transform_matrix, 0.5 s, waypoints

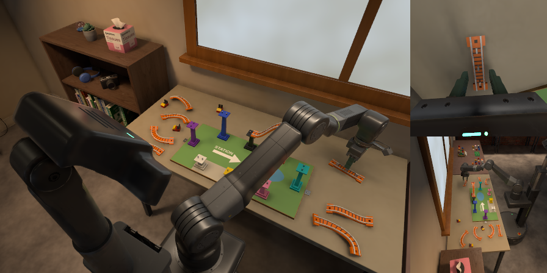R 691 -373 859, 0 0 -100, -96 29 0, 42. Base. Camera -217 -216 1706, 61 38 -70, 51 -86 -2
matrix: -0.288 -0.957 -0.001 0.691 -0.957 0.288 0.001 -0.373 0.000 0.001 -1.000 0.859; gripper: 0.042
base: 0.000 0.000 0.000

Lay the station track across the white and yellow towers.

matrix: -0.288 -0.958 -0.001 0.691 -0.958 0.288 0.001 -0.373 -0.001 0.001 -1.000 0.818
